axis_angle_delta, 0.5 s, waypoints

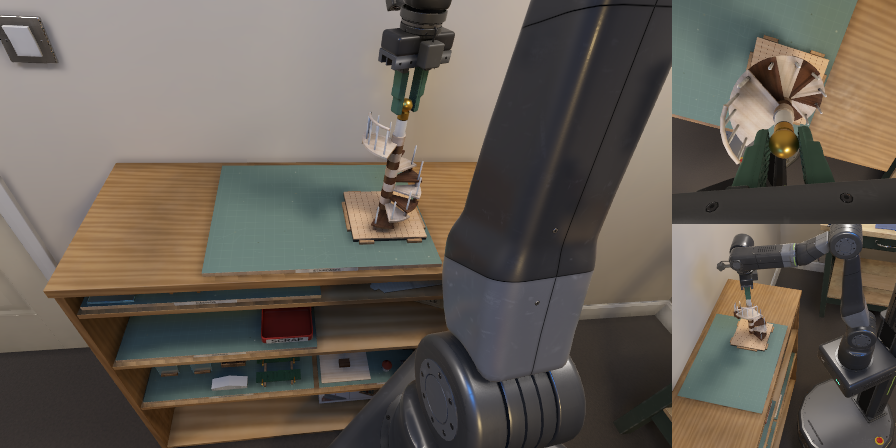R 409 -307 1133, -1 0 -100, -30 -95 1, 25. Base. Camera 75 242 1409, 48 -57 -67, -72 -69 7

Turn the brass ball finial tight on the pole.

position: 0.0 0.0 0.0; rotation: 0.01 0.01 1.00 7.4; gripper: 3.6
base: 0.0 0.0 0.0
